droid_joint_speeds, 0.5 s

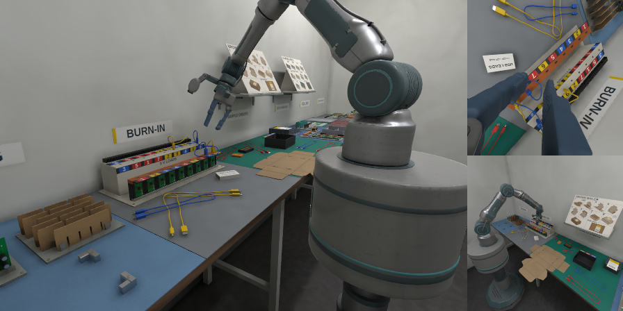R joints 18 38 93 36 50 12, 645 -85 1024, 21 41 -89, 77 49 41, 32. Torso joints 244. Base. Camera -16 713 1177, 54 -80 -27, -83 -56 0

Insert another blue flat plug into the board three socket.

[0.16, 0.02, 0.80, 1.66, 0.33, -0.40, 0.65, 0.000, 0.000, 0.000, 0.000]
